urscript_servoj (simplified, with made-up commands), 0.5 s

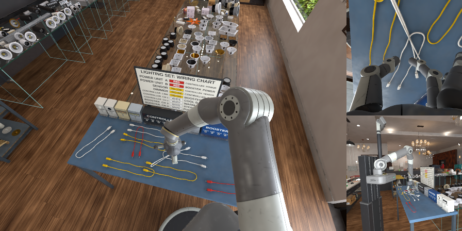R joints -48 59 28 104 -61 39 45, 231 478 64, 1 -5 -100, 57 82 -3, 22, tips 0 -24 176, 30 125 157, 0 22 178, -30 124 158. Torso joints 929. Base. Head 48 54. Camera -11 211 969, 39 44 -81, 75 -67 0
servoj([-0.8446, 1.0267, 0.4882, 1.8157, -1.0679, 0.6878, 0.7888])
rq_move(218)
set_thumb([0.000, -0.024, 0.176])
set_index([0.030, 0.125, 0.157])
set_middle([0.000, 0.022, 0.178])
set_ring([-0.030, 0.124, 0.158])
set_torso([0.929])
set_base([0.000, 0.000, 0.0000])
set_head([0.8428, 0.9434])

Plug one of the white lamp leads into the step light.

servoj([-0.7629, 1.0115, 0.4679, 1.8387, -1.0567, 0.6625, 0.7514])
rq_move(217)
set_thumb([0.000, -0.023, 0.176])
set_index([0.030, 0.124, 0.157])
set_ring([-0.030, 0.125, 0.157])
